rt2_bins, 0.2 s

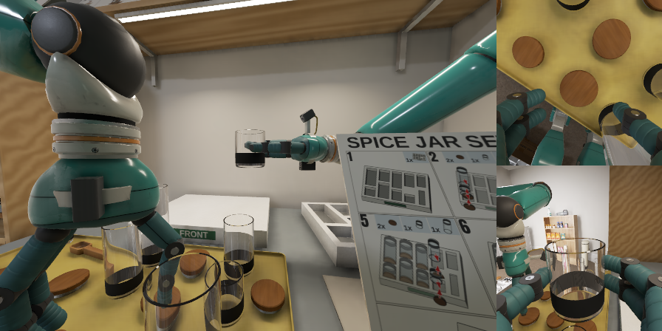R 523 -73 246, 1 100 1, 100 -1 0, 52, tips 0 -37 145, 12 32 146, -12 31 147. L 359 101 86, -1 2 -100, 30 -95 -2, 72, tips 0 46 146, 12 -44 147, -12 -44 147. Base. Camera 188 -13 237, 99 -14 -8, -14 -99 0

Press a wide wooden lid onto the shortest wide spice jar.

0 128 128 128 128 128 128 180 128 128 128 128 128 128 128 128 128 128 128 100 128 128 128 107 128 128 128 128 128 128 128 128 128 128 128 128
